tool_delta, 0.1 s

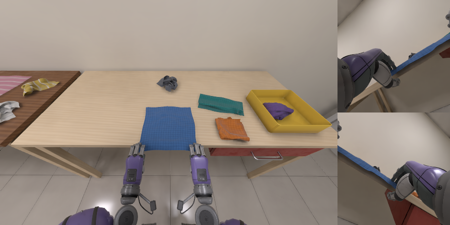R 105 500 210, 0 56 83, 0 -83 56, 37, tips 15 21 124, 21 73 125, 4 74 125, -13 72 122. L -117 500 209, 0 56 83, 0 83 -56, 34, tips 16 -24 123, 21 -71 125, 4 -75 125, -13 -72 121. Base. Head 0 48. Camera 1291, 0 74 67, 100 0 0

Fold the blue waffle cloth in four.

R500502500497500500493t500503500i500496500m500497500r500496500 L500497501503500500497t499499501i500502500m500504500r500503500 B500500500
